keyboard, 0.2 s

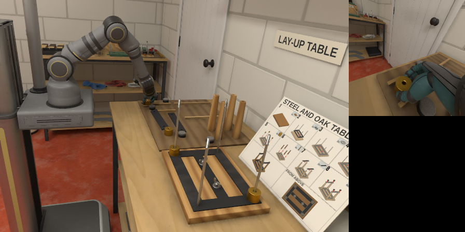R -106 539 1405, -36 86 35, 69 0 72, 32, tips 12 16 104, 20 61 105, 5 61 105. Base. Camera 571, 4 40 92, 100 -9 0

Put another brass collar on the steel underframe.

> a2 r19 s5 e2 x15
